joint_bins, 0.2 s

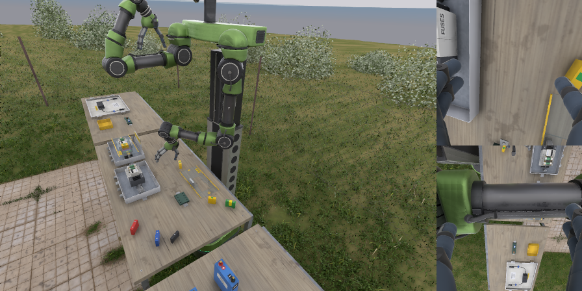R joints 5 79 132 3 109 -3, 241 -241 1632, 0 0 -100, 100 0 0, 126, tips 0 -75 146, 12 74 147, -12 74 147. L joints -47 -5 105 22 -110 40, 312 -77 989, 27 -23 -93, -94 13 -31, 112, tips 0 65 145, 12 -64 146, -12 -64 147. Torso joints 836. Base. Camera 814 943 1800, -58 -62 -54, -75 66 4

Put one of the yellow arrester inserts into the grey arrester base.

128 128 128 128 128 128 255 128 128 128 128 128 128 128 128 128 129 126 128 153 139 179 228 128 128 128 128 128 128 128 128 128 128 128 128 128
